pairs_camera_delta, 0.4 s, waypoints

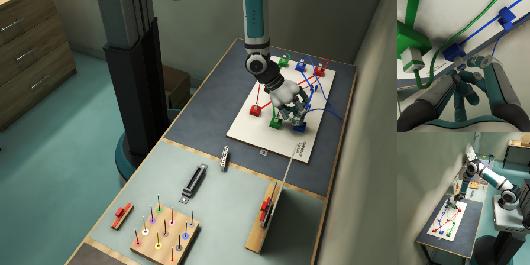R 350 -54 1046, 66 68 32, 63 -27 -73, 19, tips 0 29 98, 22 -6 147, 6 -10 116, -5 -11 115, -21 -7 147. Base. Camera 1582, -1 -68 -73

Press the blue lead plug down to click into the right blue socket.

position x=+2 y=-4 z=-5 rotation rx=+0.1 ry=+0.2 rz=+0.1 grip=+5 thumb thumb_x=+0 thumb_y=+0 thumb_z=+2 index index_x=+0 index_y=+0 index_z=+0 middle middle_x=-14 middle_y=-2 middle_z=-15 ring ring_x=+14 ring_y=-3 ring_z=-15 little little_x=-1 little_y=+0 little_z=-1 | base forward=-1 left=+0 turn_left=+0.0
